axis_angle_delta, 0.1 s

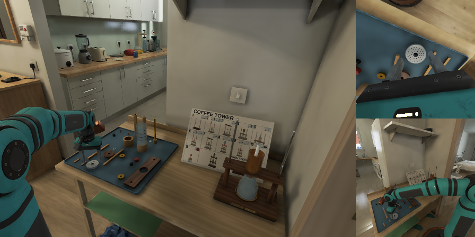R 547 82 50, 0 0 -100, -18 98 0, 66. Base. Camera -217 -338 676, 90 -1 -44, 1 -100 4

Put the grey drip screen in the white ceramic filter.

position: 0.0 0.0 -1.2
base: 0.0 0.0 0.0
